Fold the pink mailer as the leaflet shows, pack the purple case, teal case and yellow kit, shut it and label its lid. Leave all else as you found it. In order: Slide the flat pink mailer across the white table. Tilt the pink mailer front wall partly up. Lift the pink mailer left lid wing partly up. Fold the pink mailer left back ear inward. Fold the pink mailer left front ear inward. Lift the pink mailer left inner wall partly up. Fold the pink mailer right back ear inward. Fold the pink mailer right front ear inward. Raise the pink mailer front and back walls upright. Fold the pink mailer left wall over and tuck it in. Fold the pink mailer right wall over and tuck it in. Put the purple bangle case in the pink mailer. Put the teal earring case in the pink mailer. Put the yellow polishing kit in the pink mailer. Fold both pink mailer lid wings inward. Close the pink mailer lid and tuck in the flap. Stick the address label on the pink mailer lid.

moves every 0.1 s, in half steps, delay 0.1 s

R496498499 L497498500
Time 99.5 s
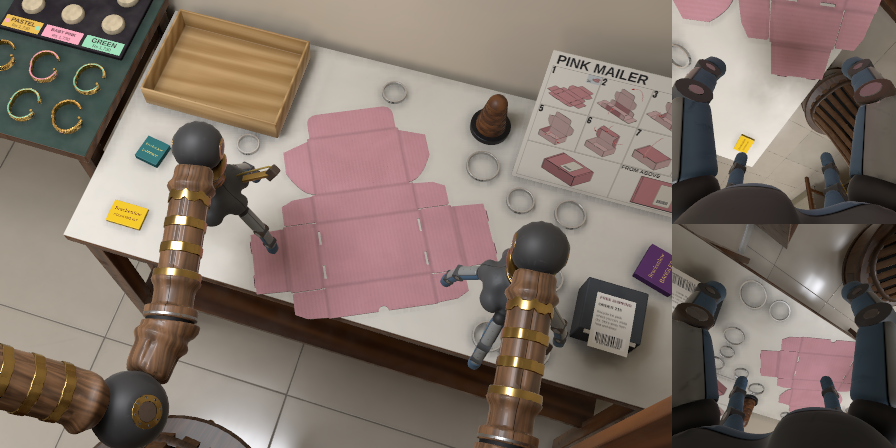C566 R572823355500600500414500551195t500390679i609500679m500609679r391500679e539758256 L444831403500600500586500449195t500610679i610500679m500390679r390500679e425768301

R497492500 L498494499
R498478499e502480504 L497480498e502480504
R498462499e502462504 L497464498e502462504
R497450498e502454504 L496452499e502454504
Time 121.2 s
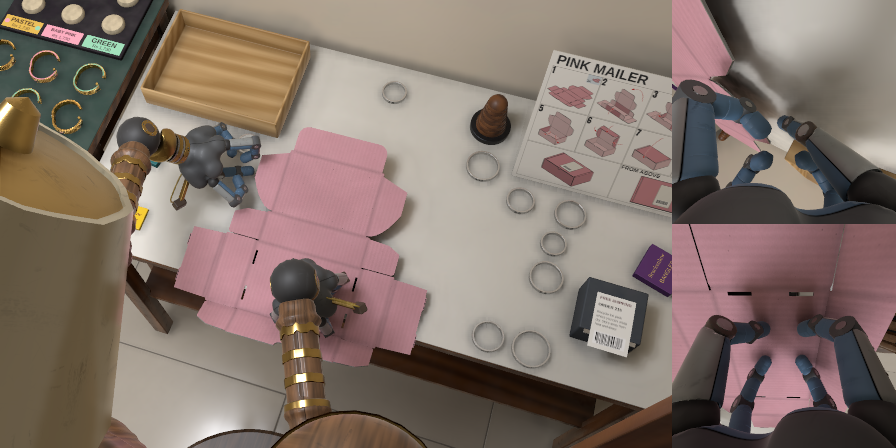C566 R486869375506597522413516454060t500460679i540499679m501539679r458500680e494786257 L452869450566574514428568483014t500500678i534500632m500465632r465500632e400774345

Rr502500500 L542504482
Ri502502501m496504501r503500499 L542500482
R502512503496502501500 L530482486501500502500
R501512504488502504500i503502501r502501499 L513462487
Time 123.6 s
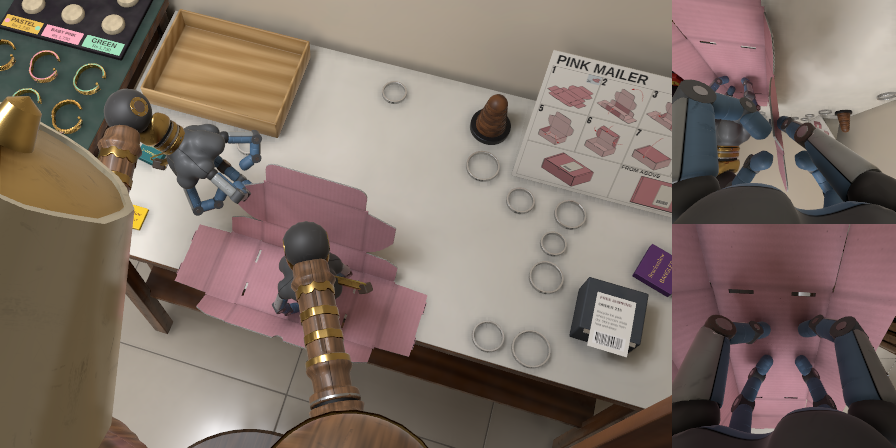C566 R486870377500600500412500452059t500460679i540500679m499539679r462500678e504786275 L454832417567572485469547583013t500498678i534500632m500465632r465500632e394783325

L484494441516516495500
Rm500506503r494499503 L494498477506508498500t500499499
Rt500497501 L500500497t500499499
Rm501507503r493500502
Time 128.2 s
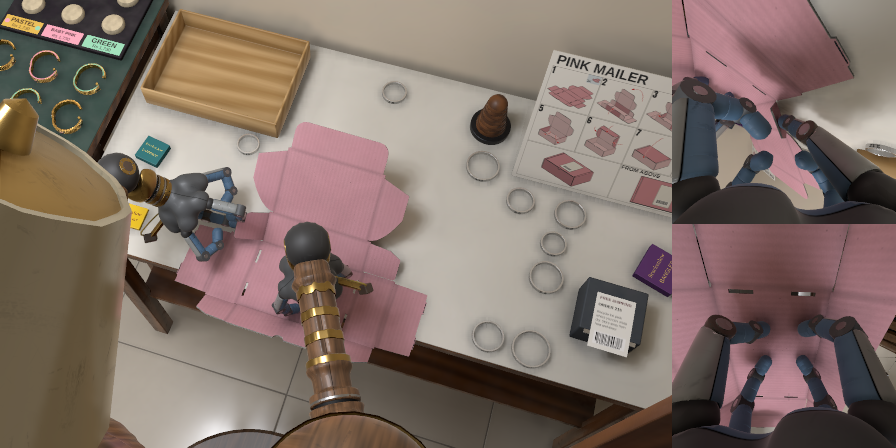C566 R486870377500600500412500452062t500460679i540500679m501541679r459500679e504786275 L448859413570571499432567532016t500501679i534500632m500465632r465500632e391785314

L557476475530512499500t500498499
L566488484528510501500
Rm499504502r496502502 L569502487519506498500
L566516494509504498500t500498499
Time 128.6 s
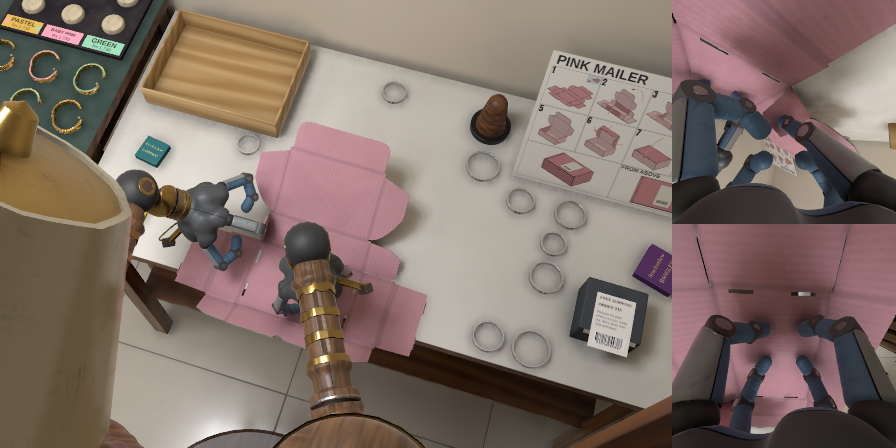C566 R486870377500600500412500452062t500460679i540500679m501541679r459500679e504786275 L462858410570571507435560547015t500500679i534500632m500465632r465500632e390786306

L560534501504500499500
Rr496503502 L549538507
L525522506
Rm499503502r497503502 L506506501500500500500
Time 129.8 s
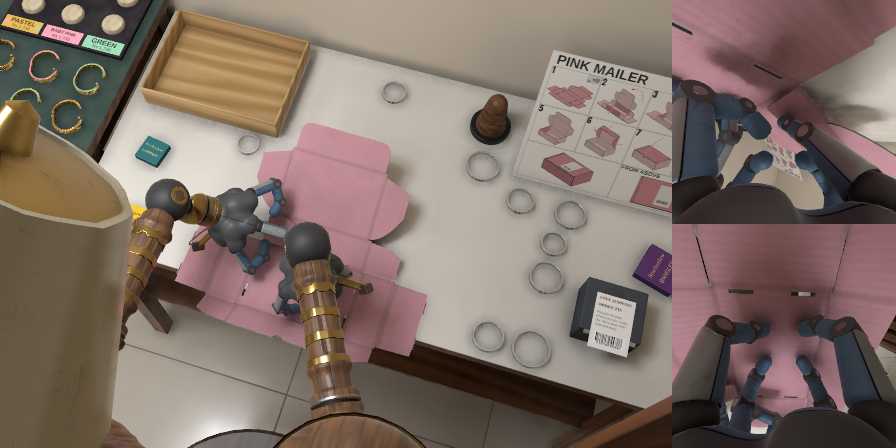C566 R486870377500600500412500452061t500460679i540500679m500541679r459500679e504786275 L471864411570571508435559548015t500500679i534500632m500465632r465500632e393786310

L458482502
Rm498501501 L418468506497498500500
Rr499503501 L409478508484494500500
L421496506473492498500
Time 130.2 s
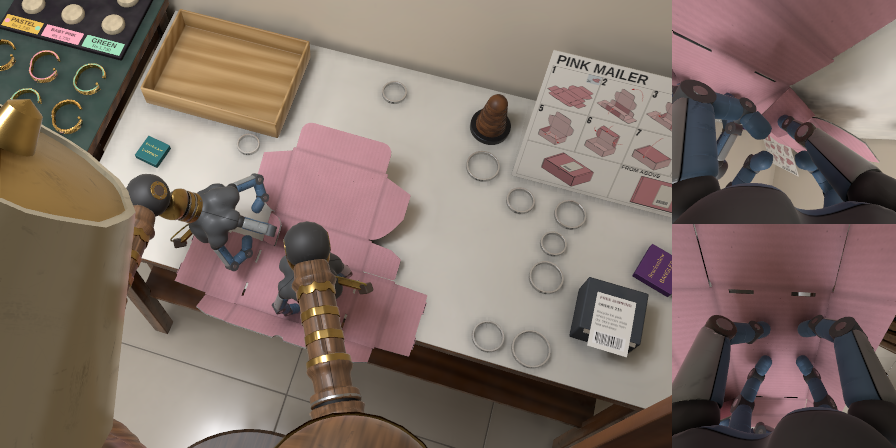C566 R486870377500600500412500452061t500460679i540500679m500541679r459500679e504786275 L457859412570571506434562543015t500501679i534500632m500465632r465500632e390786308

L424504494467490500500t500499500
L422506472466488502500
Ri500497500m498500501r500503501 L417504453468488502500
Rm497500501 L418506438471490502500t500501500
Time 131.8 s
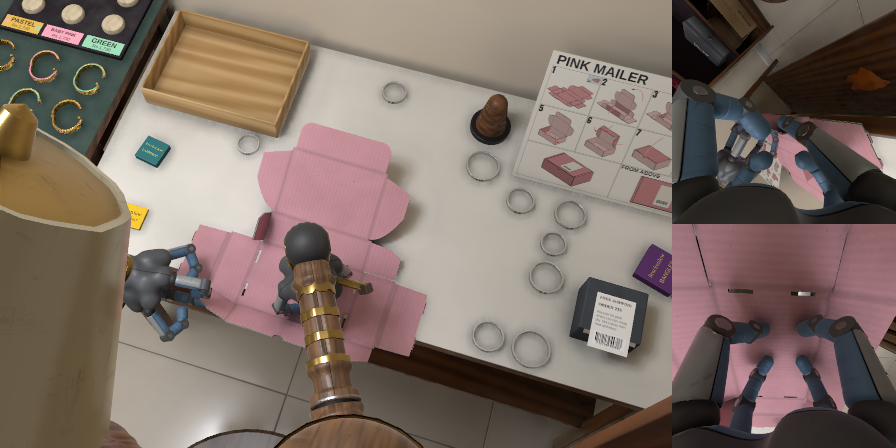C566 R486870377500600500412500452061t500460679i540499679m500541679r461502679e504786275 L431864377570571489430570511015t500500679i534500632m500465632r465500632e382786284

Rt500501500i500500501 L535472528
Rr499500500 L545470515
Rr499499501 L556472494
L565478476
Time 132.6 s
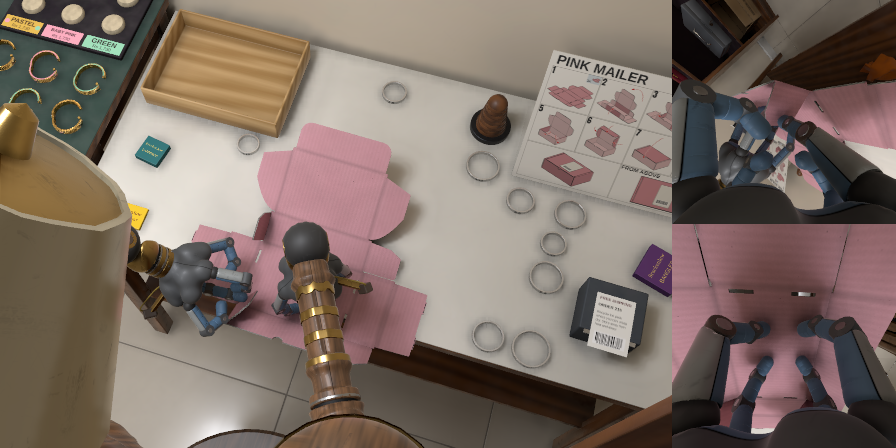C566 R486870377500600500413500452061t500460679i540500679m499540679r460502679e504786275 L453860372569571489430570511015t500500679i534500632m500465632r465500632e382786281

L519526470
Ri501500500r498496501
Rm498499501
Ri501500501m499499501
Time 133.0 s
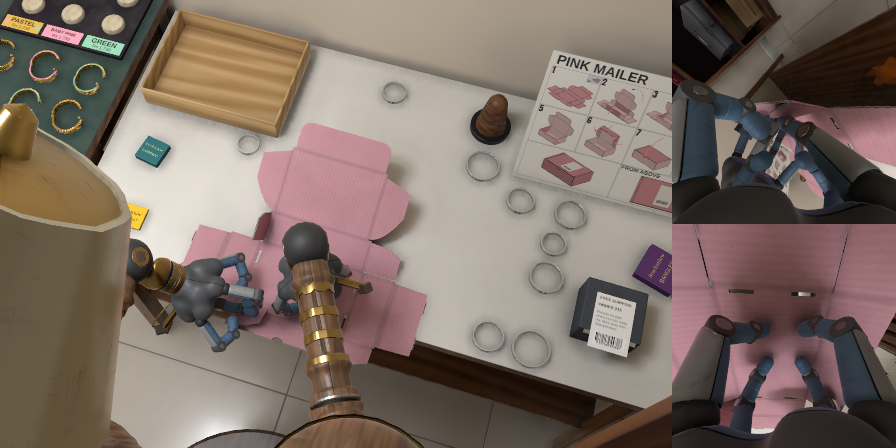C566 R486870377500600500413500452060t500460679i540500678m499540678r460502678e504786275 L456863368570571489430571511014t500499678i534500632m500465632r465500632e381785279

Ri501500501r498495501
hold
hold
Rm500499501 L502502499t500501501
hold
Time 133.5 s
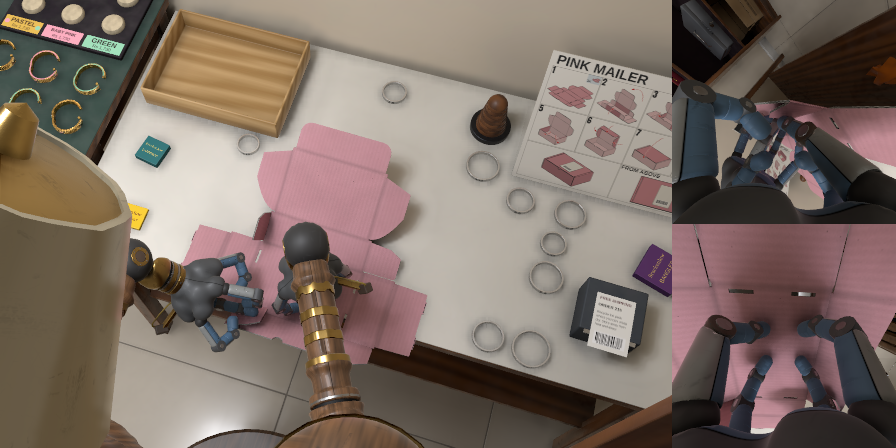C566 R486870377500600500412500452060t500460679i540500679m499539679r460500678e504786275 L456863368570571489430571511014t500499679i534500632m500465632r465500632e381785279

Rm500500501
Rr498497502 Lt500501501
Rt500501500i502501501m501500501r497498502 Lt500502501
L483490511
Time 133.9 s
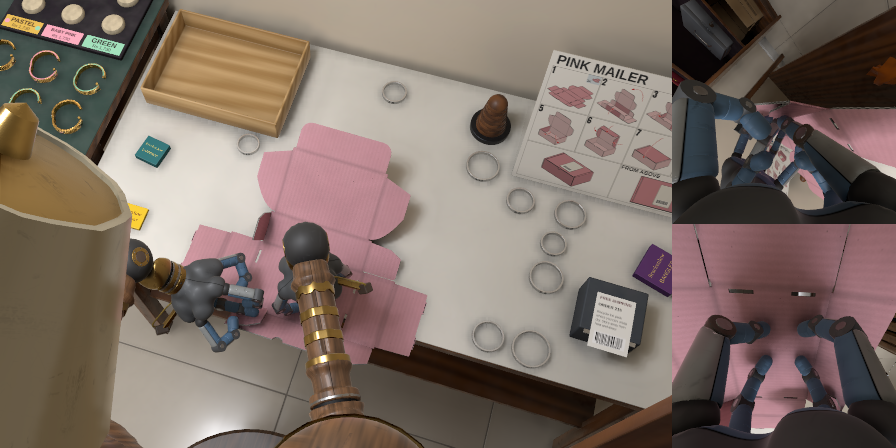C566 R486870377500600500412500452060t500460679i540500679m499540679r461500679e504786275 L455863368570571489430571511015t500500679i534500632m500465632r465500632e381786279

L452476536t500502501
L426476551t500502501
Rm501500502 L416492551t500499499
Rm502500502 L411506545
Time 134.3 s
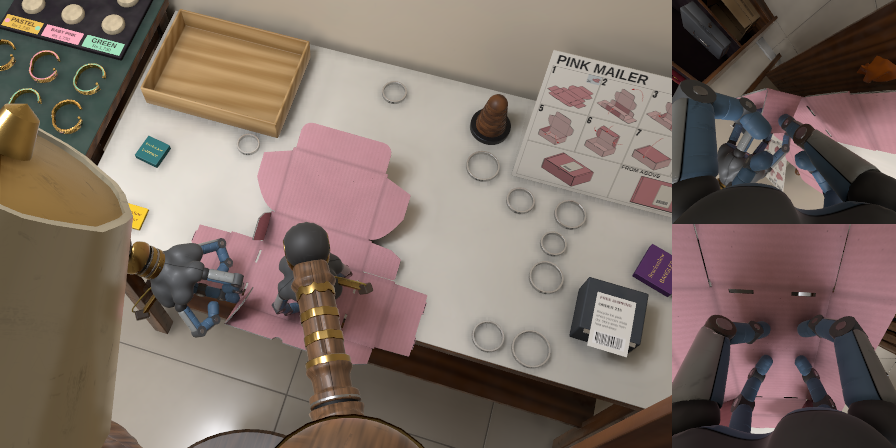C566 R486870377500600500412500452060t500460679i540500679m499539679r461499679e504786275 L439860378570571489430571511016t500501679i534500632m500465632r465500632e383786284

L403510536
Rr496498502 L401514527501498502500
Rm502501501 L405520524507494502500
L413528522515490503500
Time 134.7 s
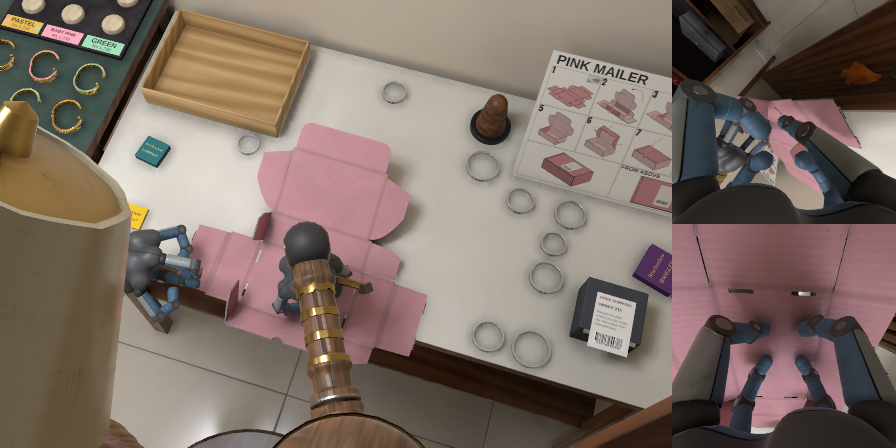C566 R486870377500600500412500452060t500460679i540499679m499539679r461499679e504786275 L420863384570571492430571511015t500500679i534500632m500465632r465500632e383787290

L424536519524484504500
Rm502502501r495499501 L444544516525482506500
Rt500501501r495499502 L467554513521484504500
Ri501502502 L500550510515488503500
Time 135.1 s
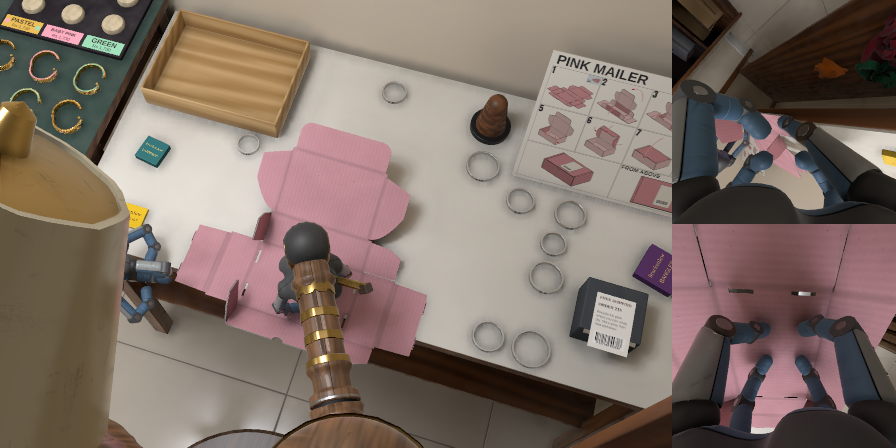C566 R486870377500600500412500452060t500460679i540500679m499539679r461500679e504786275 L407873389569572511428567515015t500500679i534500632m500465632r465500632e382786286

Rr494499502 L532534502
L545502495
Rm503501501 L538466493
Ri501501501 L529438492
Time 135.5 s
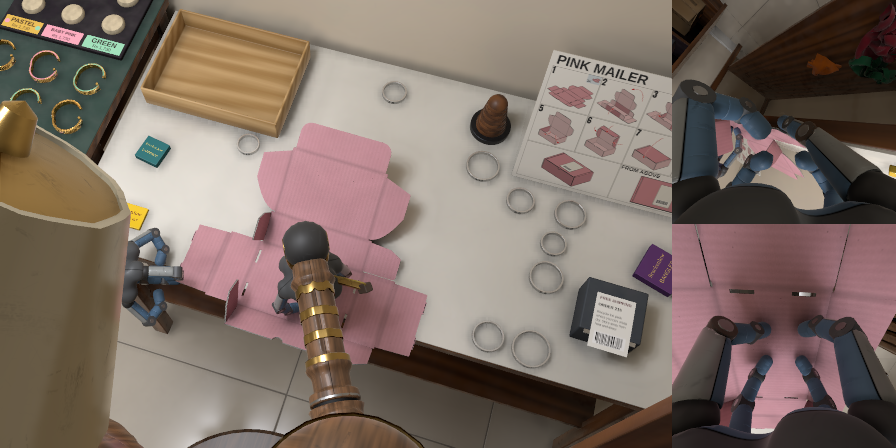C566 R486870377501600500412500452059t500461679i540500679m499540679r460500679e504786276 L415872389567572516426566514015t500500679i534500632m500465632r465500632e382786282

Rt500499500 L525422493
L528418491
L536422487
Ri501501501 L548430483t500498499
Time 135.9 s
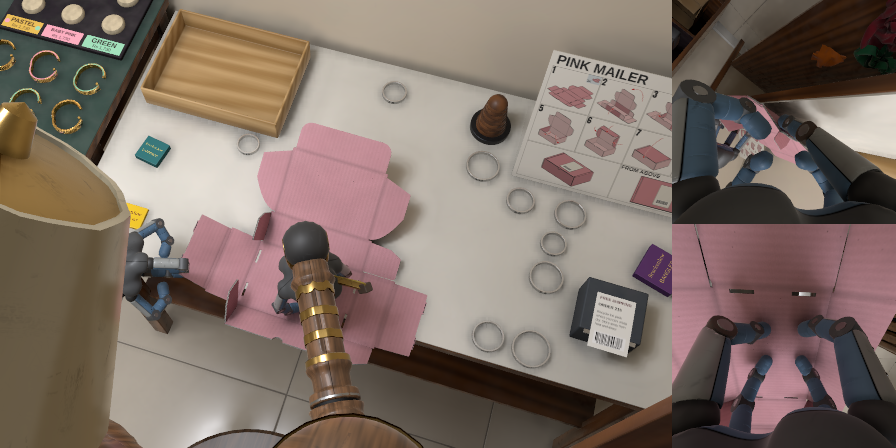C566 R486870377500600500412500452059t500461679i540500679m499540679r460500679e504786276 L421855387567573516426565514016t500502679i534500632m500465632r465500632e381785274

Rt500499500r494499502 L558438480
L567448478
L573460476
Ri501501501m504502501 L579472474t500498499
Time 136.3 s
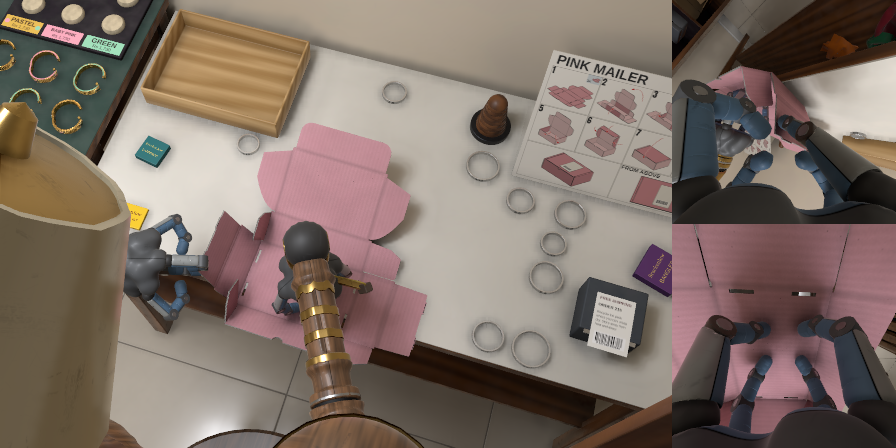C566 R486870377500600500412500452060t500460679i540500679m499540679r460499679e504786276 L434845383567572516426566514016t500501679i534500632m500465632r465500632e380783268

L582484471t500498499
Rr494500502 L577498472t500498499
L571510474
Rt500499500 L554514481
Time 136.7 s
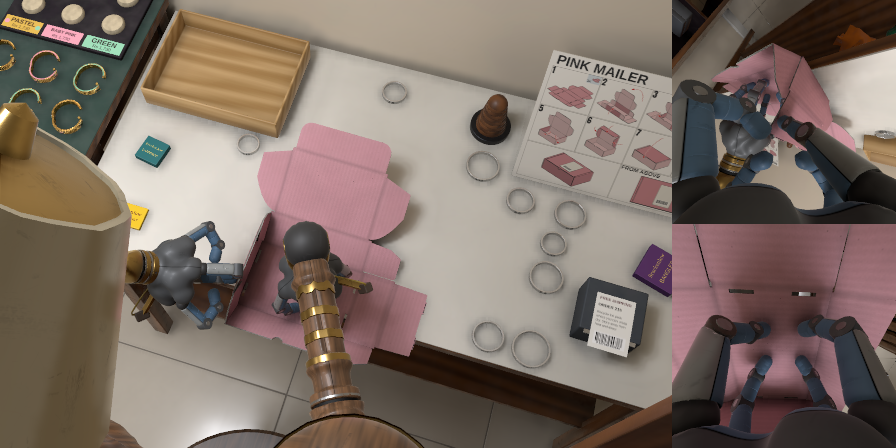C566 R486870377500600500412500452060t500460679i540500679m499540679r460500679e504786276 L451844377567572516426566515014t500499678i534500632m500465632r465500632e379783266

L525508490
hold
Rm504502502
Rt500499501
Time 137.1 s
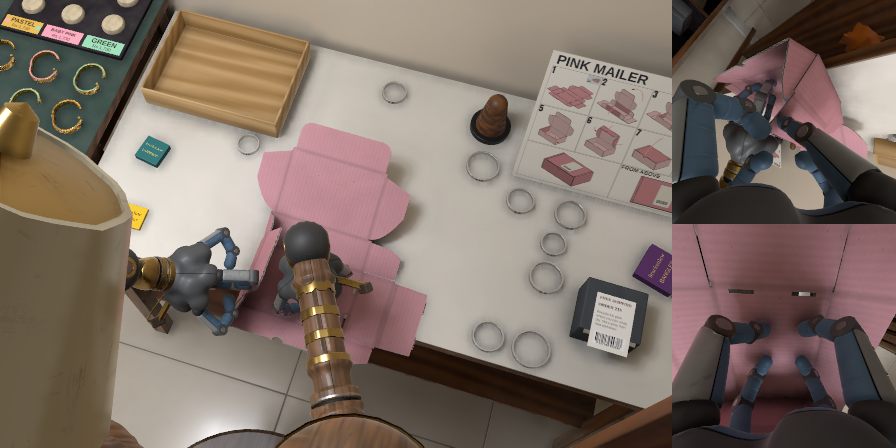C566 R486870377500600500412500452060t500460678i540500679m499540679r460499678e505786276 L454845376568572516426566515014t500499678i534500632m500465632r465500632e379782265

Rm505502502 Lt500501500
Rr493501503 L491478505501506504500
Rt500498501 L477436516501518512500
L479422522502528519500
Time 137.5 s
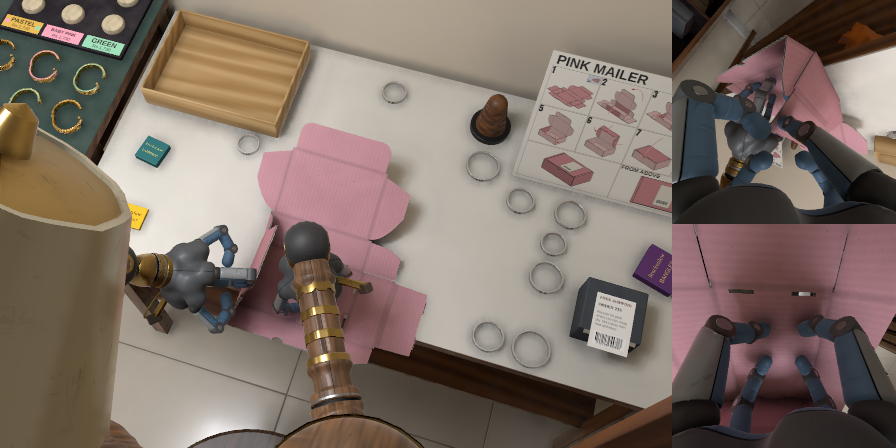C566 R486870377500600500412500452060t500460679i540500679m500540679r460499679e505786276 L451839377566574512425563519015t500500678i534500632m500465632r465500632e379783268

L495442522501534527500
R501498494m505503502 L508468519502538534500
R501454494500504500500 L516482518503538536500
R519422498492508503500t500501500m501501500r497501501 L518490514504538535500
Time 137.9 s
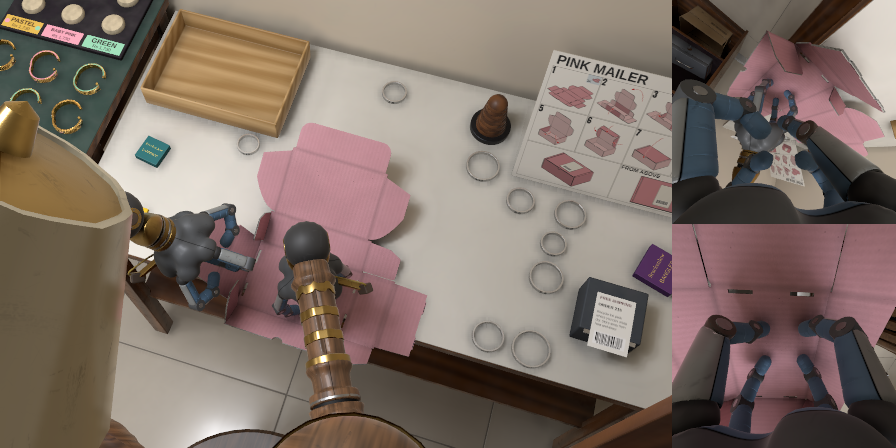C566 R486866376500600500412500453063t500459679i541501680m504542681r455500681e504786274 L451832382549587499421545541015t500500678i534500632m500465632r465500632e383787285

R549420497476512509500i499499499m497499498r504500498 L517496509506538533500
R580444501465518517500m496498498r506500498e563482577 L517502509508540532500
R606468508464526526500e577476582 L517508509511540530500
R622478513468534530500 L517512509512540529500
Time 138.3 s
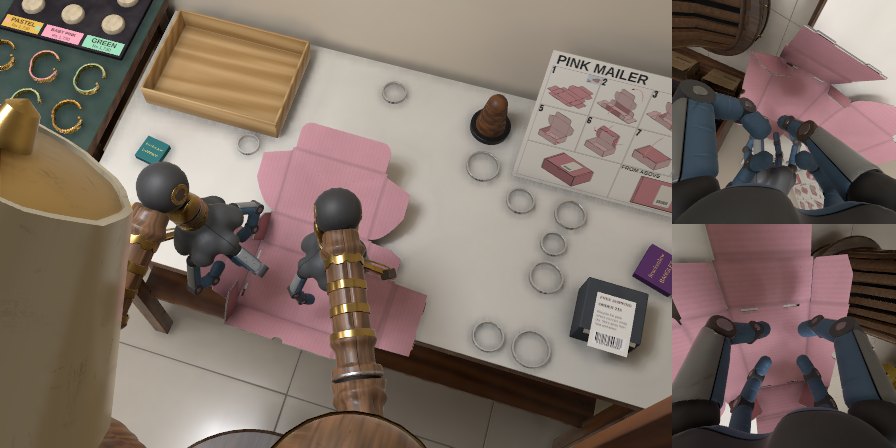C566 R501854376487597480407481468061t500460679i540500679m501540679r459500679e514783286 L454832384526596494429523566015t500500678i534500632m500465632r465500632e389787298

R622476519475540533500 L513514507511540527500
R617472522482544532500 L512514506513542526500
R611470525491548530500 L512514506513542526500
R597474526498550530500 L508510504510532520500
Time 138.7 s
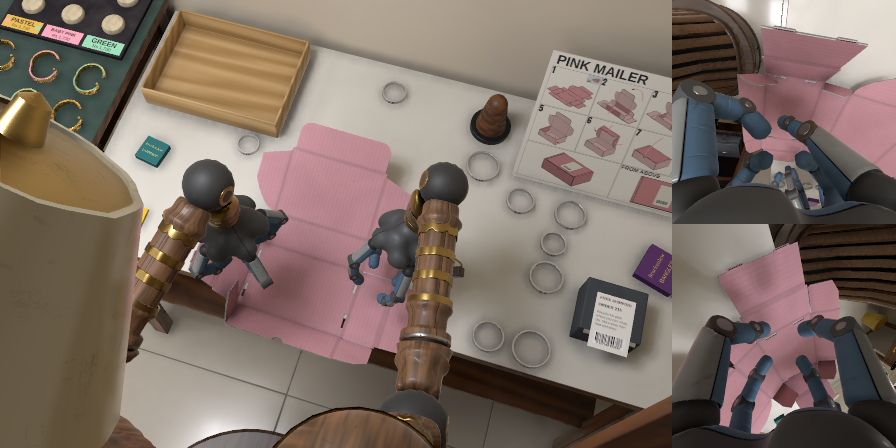C566 R528847382453586478412453507060t500460679i540500679m500540679r460500679e529777297 L456836386502600498453502588015t500500678i534500632m500465632r465500632e394787304

R578482528505550526500
R557492524513550523500 L499500498502502503500
R542500515521550517500
R534506504528550513500
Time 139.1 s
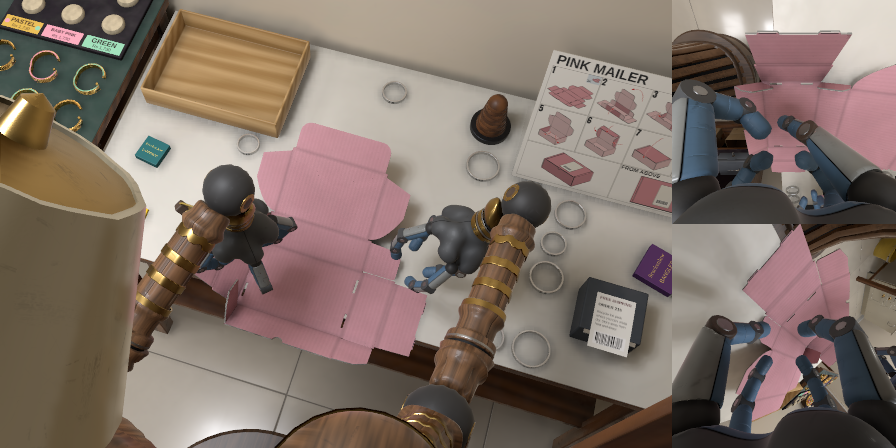C566 R539846388437578504426439529060t500460679i540500679m500540679r460500679e533777294 L457836387499600500456500590015t500500678i534500632m500465632r465500632e395786305

R531508494536548510500
R521508488529536505500
R507504492516516500500
hold
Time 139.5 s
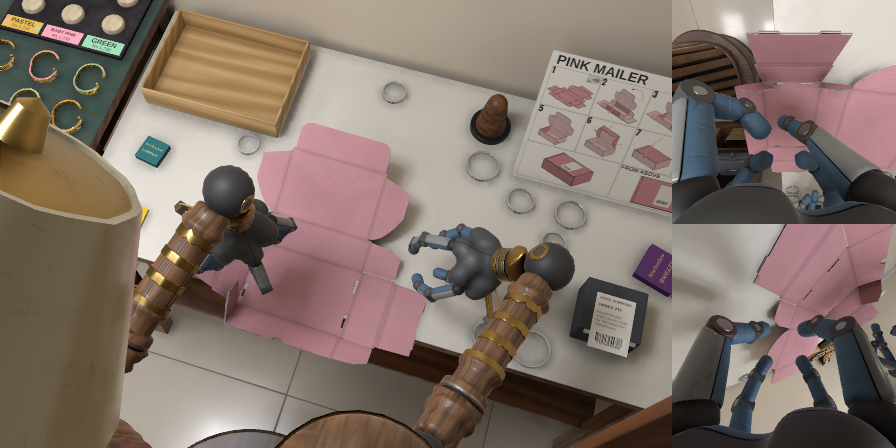C566 R544847387438571534438429534060t500460679i540500679m500540679r460500679e525783281 L456836386499600500456500590015t500500678i534500632m500465632r465500632e395786305

R498500501500500500500
hold
hold
hold
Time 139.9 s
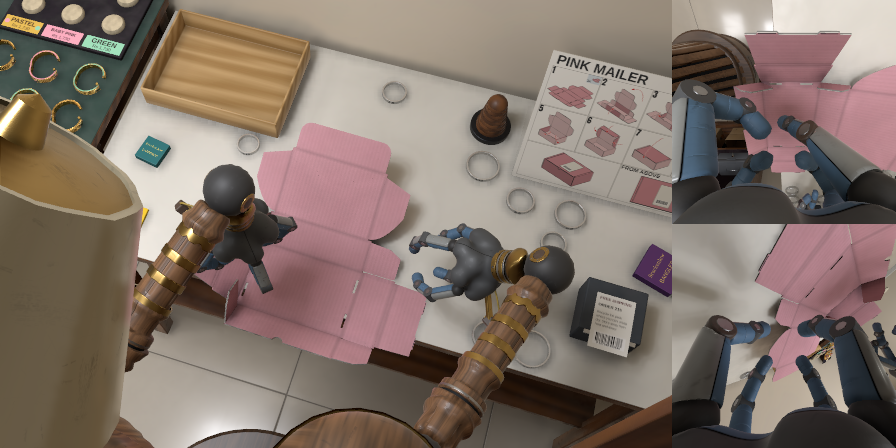C566 R544847388438571534438429534060t500460679i540500679m500540679r460500679e525783282 L457836387499600500456500590015t500500678i534500632m500465632r465500632e395786305

hold
R495498497 L496498495
L496500495
hold
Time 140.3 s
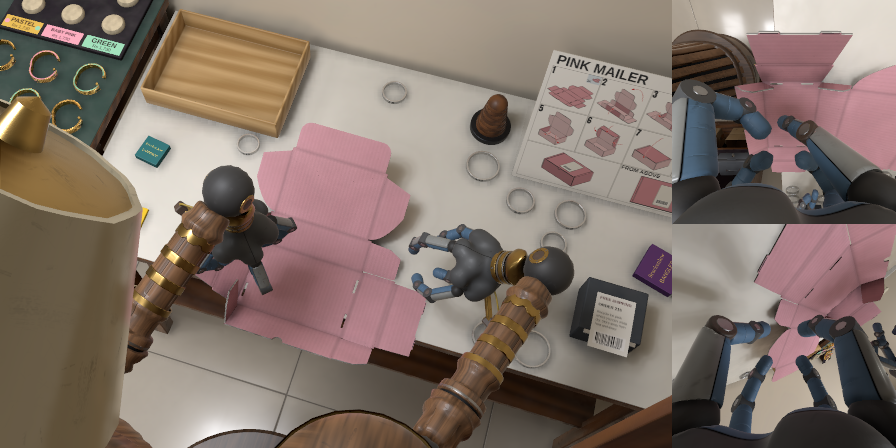C566 R544847388438571534438429534060t500460679i540500679m500540679r460500679e525783281 L456836386499600500456500590015t500500678i534500632m500465632r465500632e395787304

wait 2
L496498498t500504502i501500503m500499503r499500503
Lt500529510i510500522m500491522r491500522
Lt500568512i537500543m500464543r464500543
Lt500592502i565500543m500436543r436500543
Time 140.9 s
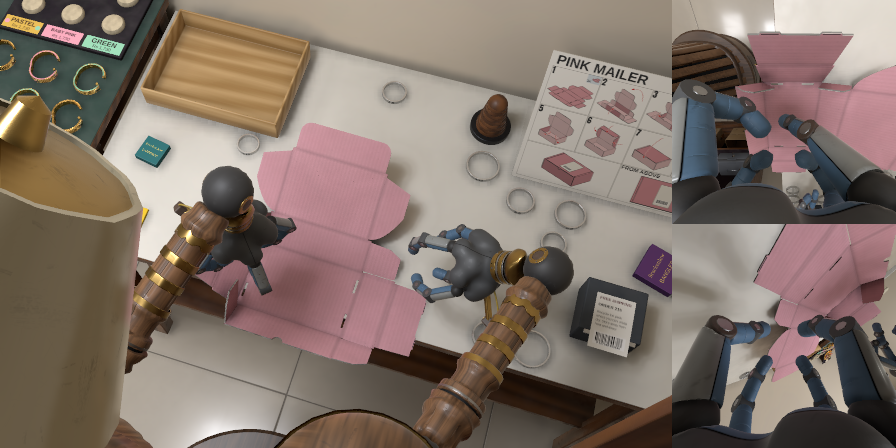C566 R544847388438571534438429534060t500460679i540500679m500540679r460500679e525783281 L456836386499600500456500590052t500528688i544500654m500456654r456500655e394787304

Lt500577493i564500525m500435525r435500525
hold
Lt500521492i518500498m500482498r482500498
hold
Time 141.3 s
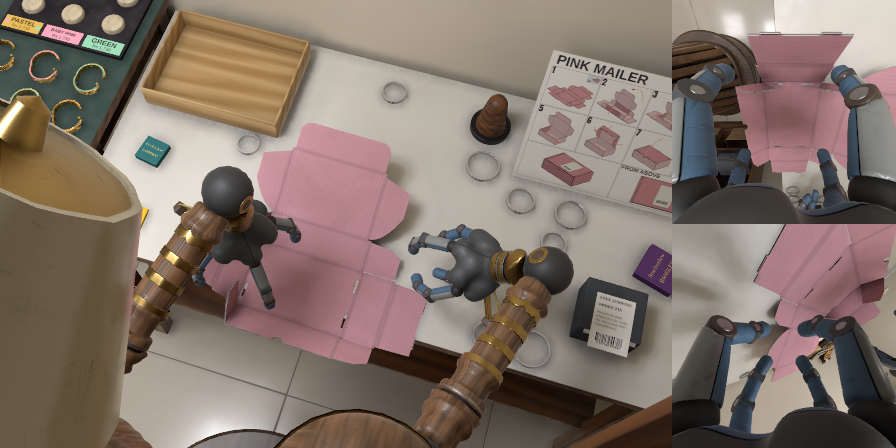C566 R544847388438571534438429534060t500460679i540500679m500540679r460500679e525783281 L456836386499600500456500590190t500603682i606500680m500394680r393500680e394787304

Lt500506497m500498499
hold
Lt500500499
Rt500503500i500500501m500499501 Lt500499501
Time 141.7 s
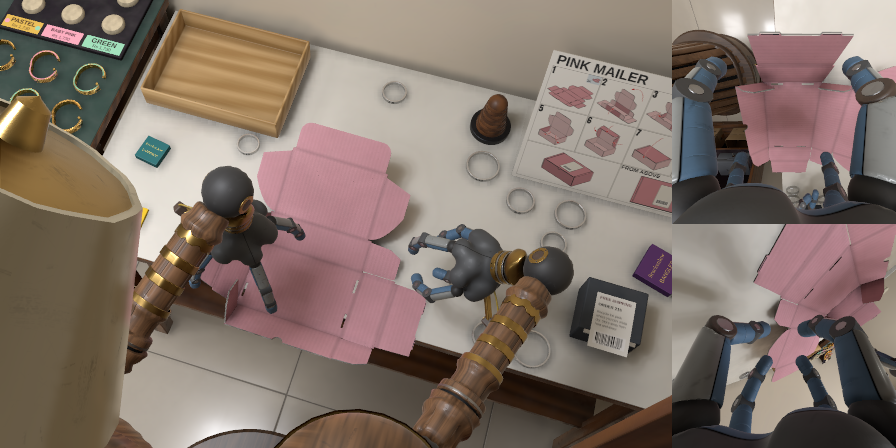C566 R544847388438571534438429534060t500460679i540500679m500540679r460500679e525783281 L456836386499600500456500590195t500611678i609500679m500391679r391500679e394787304

Rt500519500i497501504m500497504r506501502 Lt500499501
Rt500543495i495503508m499496509r505502508
Rt500559484i495505509m499496510r504503510
Rt500550480i493504506m499493506r506502506
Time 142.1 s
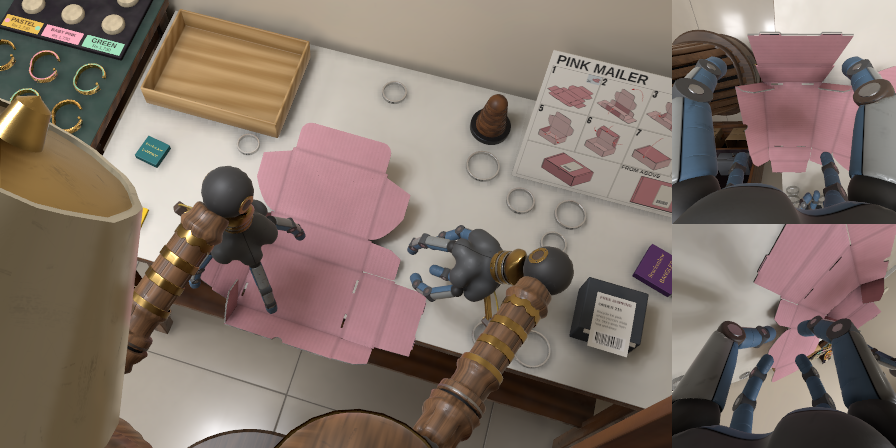C566 R544847388438571534438429534021t500499676i539503687m500539688r462502687e525783281 L456836386499600500456500590195t500610679i609500679m500391679r391500679e394787304

hold
Rt500512491i494501500m500494500r506501500
Rt500502499i498500500m500496499r502500500
Rt500496503i489499491m500491492r504499493
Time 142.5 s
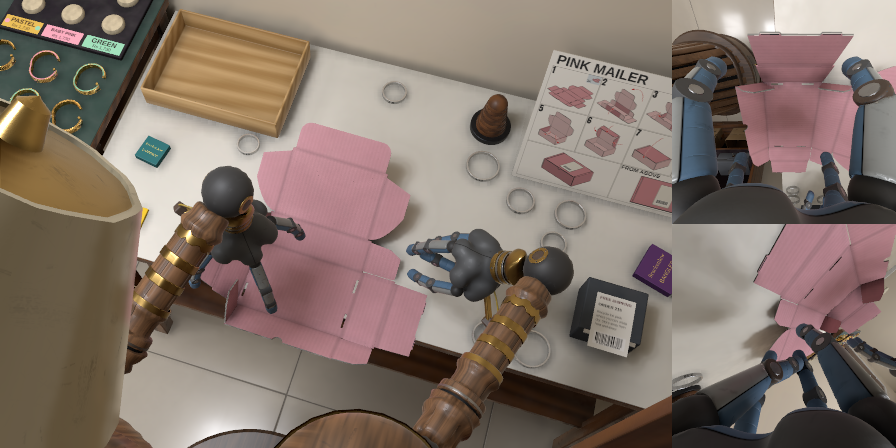C566 R544847388438571534438429534000t500526662i533505689m499535690r467503689e525783281 L456836386499600500456500590195t500610679i609500679m500391679r391500679e394787304

Rt500489508i495497473m500491474r505498474
Rt500482513i501496452m501500451r499497453
Rt500477515i508496452m501502449r495498453
Rt500478514i512498470m501501461r490499472
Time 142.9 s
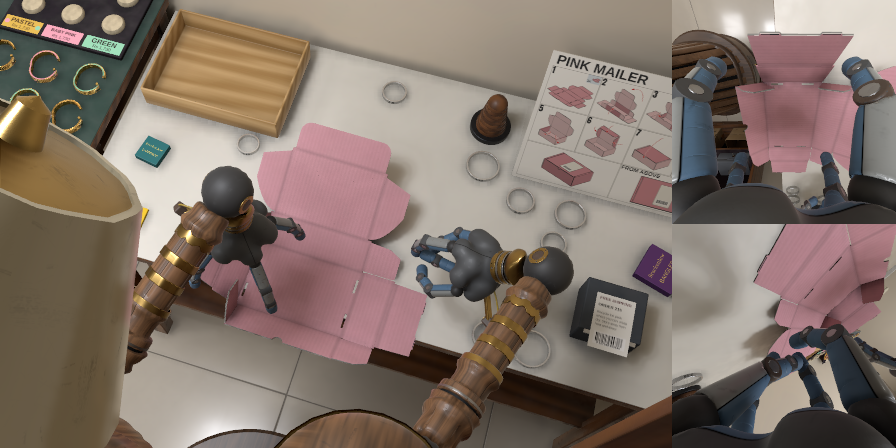C566 R544847388438571534438429534000t500520667i523501654m500535664r476501654e525783281 L456836386499600500456500590195t500610679i609500679m500391679r391500679e394787304

Ri509499488m500504487
Rt500495502i506500497m500505496r494500497
Rm500502497r497500496
Ri501500499 L502504499t500495500i495500500m500505500r504500500
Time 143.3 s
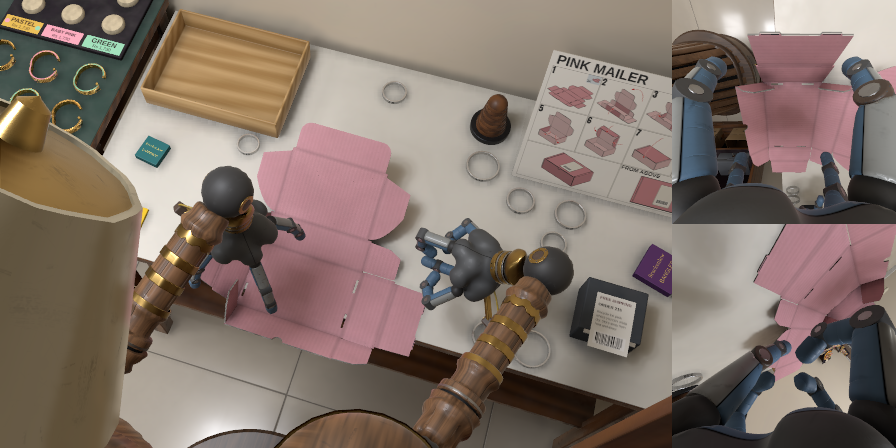C566 R544847388438571534438429534014t500500678i534500633m500534633r466500634e525783281 L456836386499600500456500590195t500610679i609500679m500391679r391500679e394787304

Rm500500499 L512512499t500489500i489500500m500511500r510500500
L518520496t500489500i488500500m500512500r511500500
L519522498t500491499i489500499m500511499r510500499
L519522498t500494500i489500500m500511500r510500500
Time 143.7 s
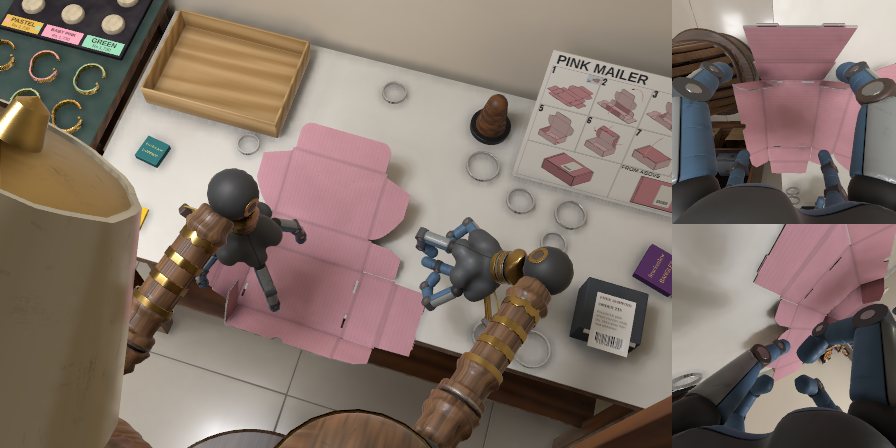C566 R544847388438571534438429534015t500500678i534500632m500534632r466500632e525783281 L459840386499600500456500590177t500599679i598500679m500402679r401500679e396786305

L518520496t500495500i489500500m500512500r511500500
L518520496t500494500i488500500m500513500r511500500
L518522496t500493500i488500500m500512500r511500500
L518522496t500492500i488500500m500512500r511500500
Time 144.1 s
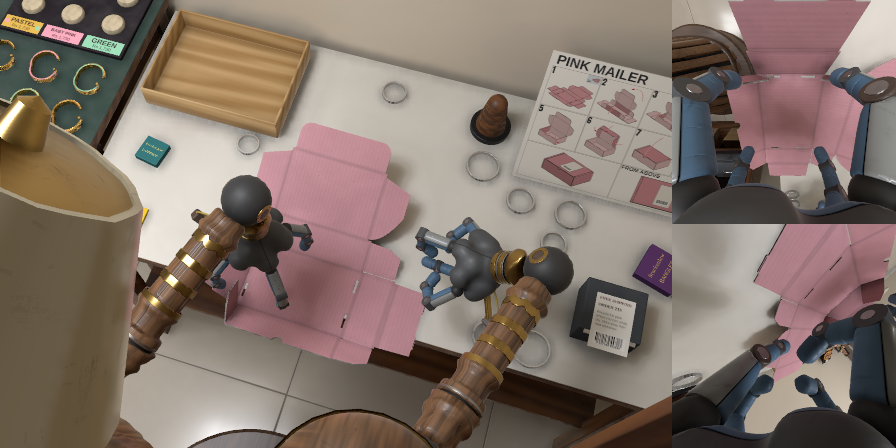C566 R544847388438571534438429534015t500500678i534500632m500534632r466500632e525783281 L464845385499600500456500590155t500591679i584500679m500416679r414500679e397786306

L518522496t500492500i488500500m500512500r511500500
L516524498t500491500i488500500m500512500r511500500
L512526499t500491500i488500500m500512500r511500500
L507526499t500491500i488500500m500512500r512500500
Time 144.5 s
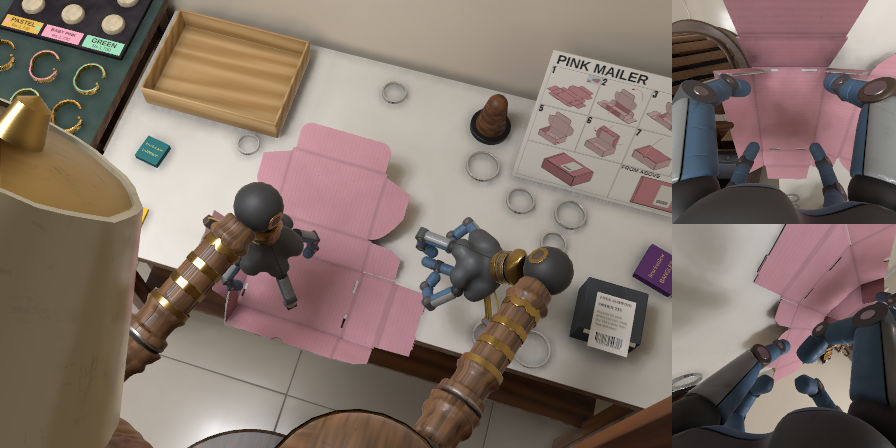C566 R544847388438571534438429534015t500500678i534500632m500534632r466500632e525783281 L468851385499600500456500590128t500579679i569500679m500432679r428500679e398786308

L504528499t500491500i488500500m500512500r512500500
L502528499t500491500i488500500m500512500r512500500
L500528500t500489500i488500500m500512500r512500500
L500530500t500488500i490500500m500510500r513500500
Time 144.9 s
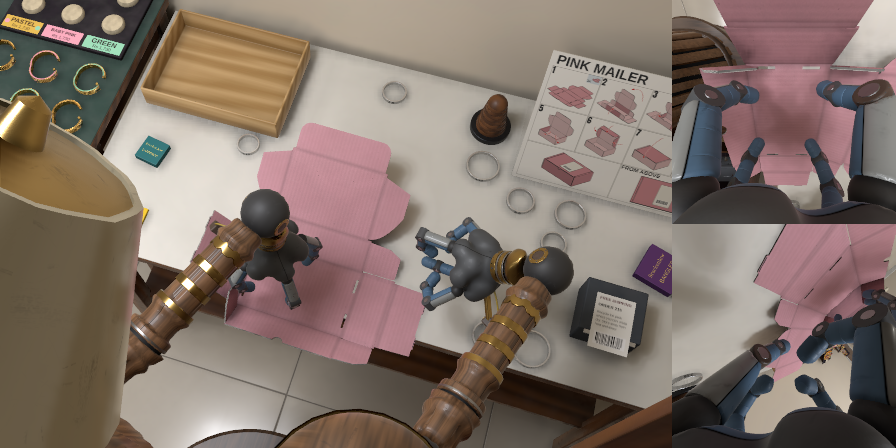C566 R544847388438571534438429534015t500500678i534500632m500534632r466500632e525783281 L469857385499600500456500590106t500570679i556500679m500444679r440500679e399786308

L500530500t500488500i495500500m500505500r506500500
L499528498t500487500i496500500m500503500r506500500
L500528500i499500500m500501500r501500500
R495518507 L500528500t500493498i488500497m500512497r513500497
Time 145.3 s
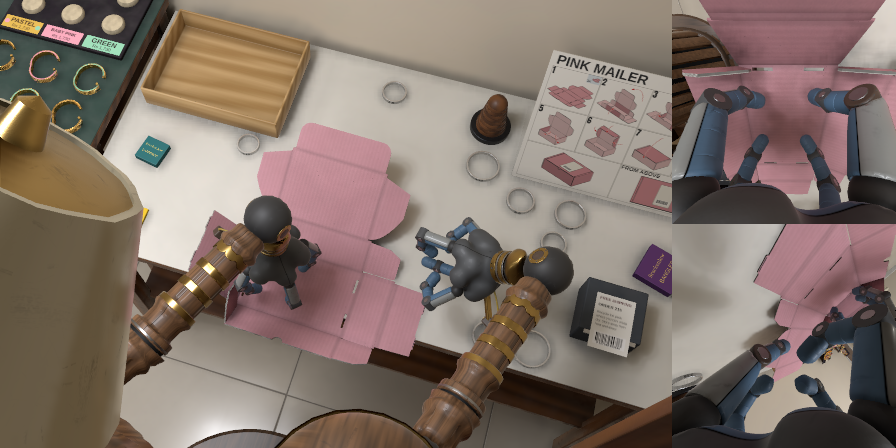C566 R544847388438571534438429534015t500500678i534500632m500534632r466500632e525783281 L469864385499600500456500590083t500554679i549500679m500451679r450500679e399786309

R489558521 L500530500t500498500i499500500m500501500r502500500
R485586532 L500530500t500495499i496500499m500504499r505500499
R483596536 L500530500t500488497i488500496m500512496r512500496
R473582534 L499522498t500498500i503500501m500496501r497500501
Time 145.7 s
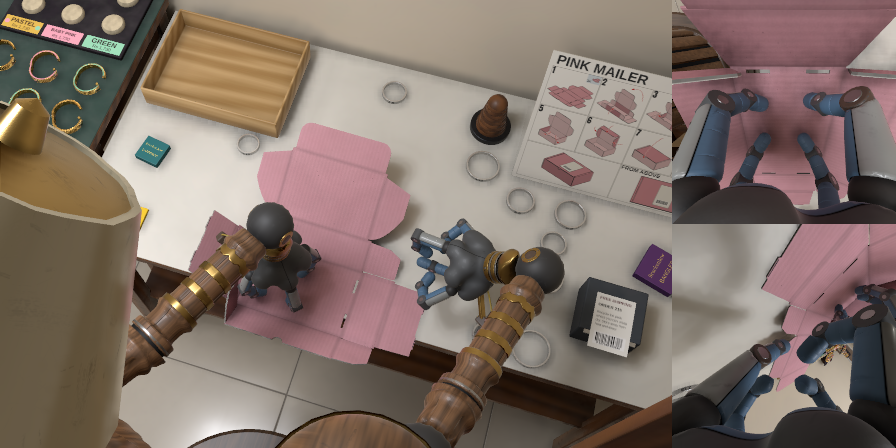C566 R541861393437570533439429534015t500500678i534500632m500534632r466500632e530780289 L470870386499600500456500590073t500548678i544500678m500456678r456500678e400785310

R451548528 L496520495i506500502r494501502
R442518517 Li511500503m499488504r488500503
R450496501503500495500 Lt500504502i512499503m499486504r487500503
R466480486508498494500 Lt500504503i512499504m499485505r487500504
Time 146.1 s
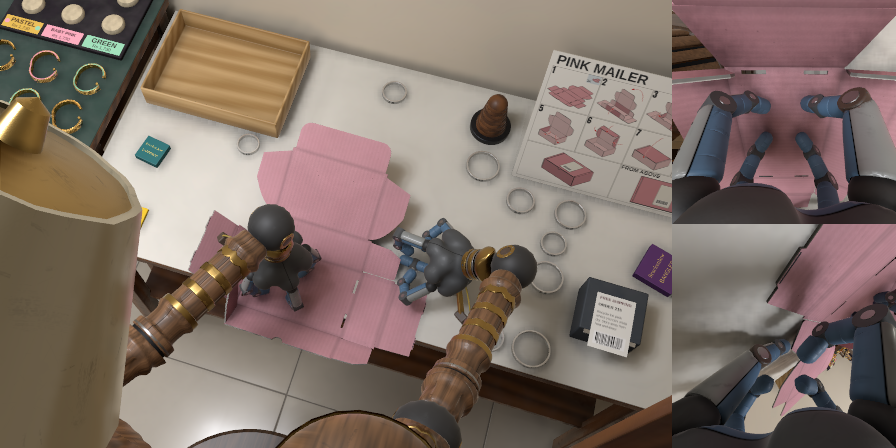C566 R532870398438571534438429534015t500500678i534500632m500534632r466500632e527780290 L470870387499600502455498589065t500545677i541500676m500460676r459500677e400785310

R479472470509498495500t500501500 Li513499504m499484505r487500504
R484470464511496494500 L497520492t500505503i513499504m499484505r487500504
R479470463514494492500 Li513500503m500484504
R469468471517492489500 L497522492t500506502i512500503m500484504r488500503
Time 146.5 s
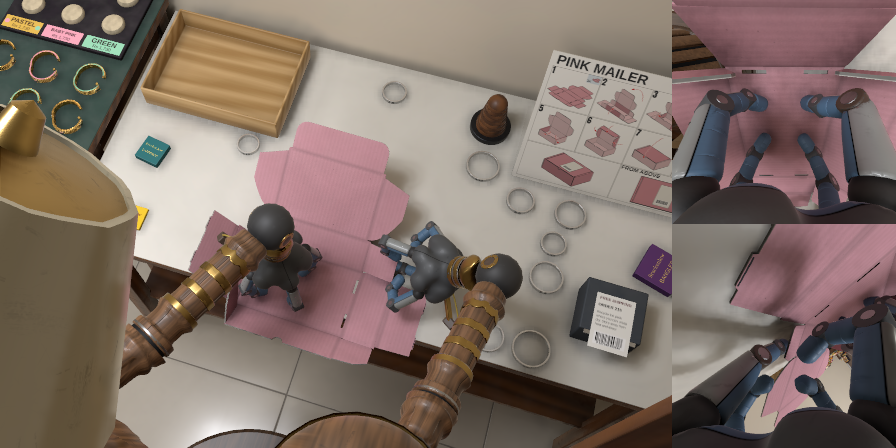C566 R527864391441571538432431525015t500499679i534500632m500534632r466500632e517785278 L470870386500600501455499589071t500546679i546500678m500455678r453500678e400785310

R459466487521490488500 Li511500503r489500503
R448468502522490485500 Lt500506502i510500503m500486504
R441476519524488481500t500502499 Lt500506502r490500503
R435488531522490483500 Lt500507501i509499503m499487504
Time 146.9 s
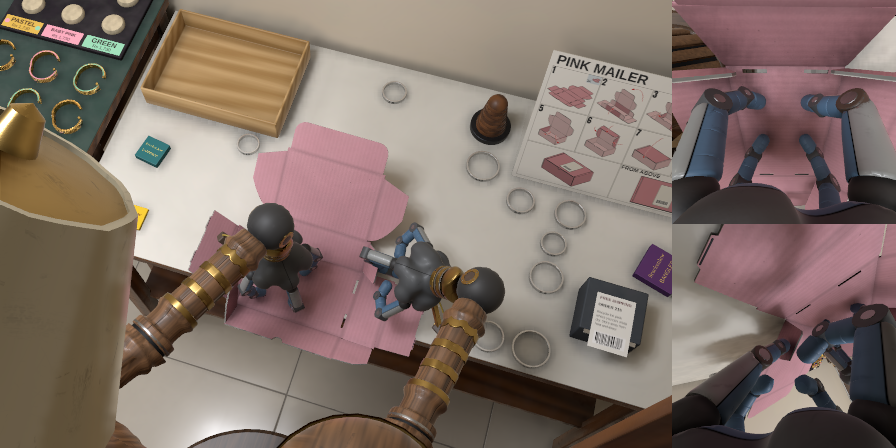C566 R518858390446571544424435511015t500499679i534500632m500534632r466500632e508787268 L470870386500600501455499589075t500546679i549500679m500452678r451501679e400785310

R435504534514494489500 Lr492499503
R442522533508496494500
R453538534 Li507499502m498490503
R468538528 Lt500498499i499500500m499501500r502499500
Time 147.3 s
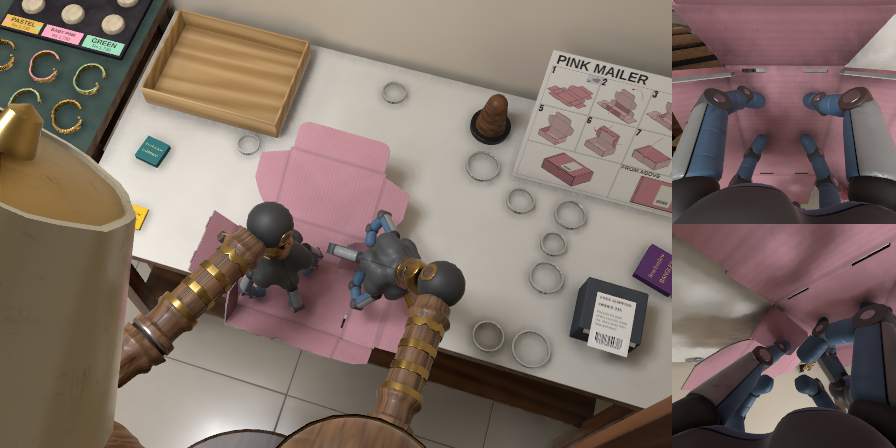C566 R505860398449571548419441501014t500501678i534500632m500534632r466500632e507787270 L471869386500600500456500590082t500551679i550500679m501448680r449501680e400785311

R486520514 Lt500492498i492500498m499510498r509499498
Lt500488496i485500495m499517495r516499495
Rt500499501 Lt500485495i478499493m499523493r522499493
Lt500489497i484499495m499518495r517499495
